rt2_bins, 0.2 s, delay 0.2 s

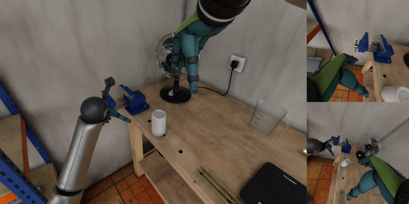R 462 0 1309, 0 0 -100, 94 33 0, 96, tips 15 -12 123, 21 106 124, 4 106 125, -13 107 122, -28 104 102. L 595 240 1020, 48 -43 -76, -39 -88 25, 96, tips 15 11 123, 21 -104 125, 4 -104 125, -12 -105 122, -28 -103 103. Camera 136 14 1467, 79 13 -59, 16 -99 0

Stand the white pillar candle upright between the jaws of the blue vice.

0 128 128 128 128 128 128 0 128 128 128 128 128 128 128 128 128 128 128 128 128 128 128 140 94 137 147 129 110 0 128 128 128 128 128 128 128 128 128 128 128 128 128 128 128
